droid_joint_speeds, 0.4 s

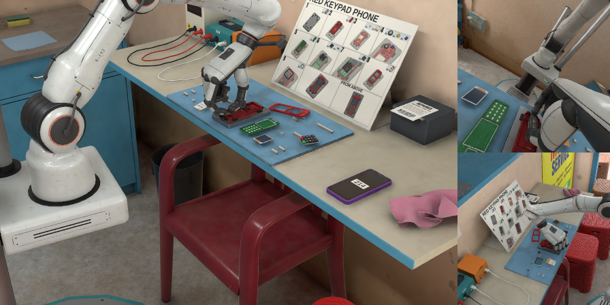R joints -12 36 79 -46 131 141, 538 81 29, -3 -8 -100, -100 -7 4, 0, tips 24 52 155, 26 80 157, 9 62 101, -14 57 90, -30 56 81. Torso joints 449. Base. Camera -131 -1332 791, 37 79 -49, 90 -44 -2

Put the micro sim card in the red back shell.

[0.00, 0.01, 0.00, 0.01, -0.02, 0.01, 1.00, 0.000, 0.000, 0.000, 0.000, 0.000, 0.000, 0.000, 0.000, 0.000, 0.000, 0.000, 0.000, 0.000, 0.000, 0.000, 0.000, 0.000, 0.000, 0.000]
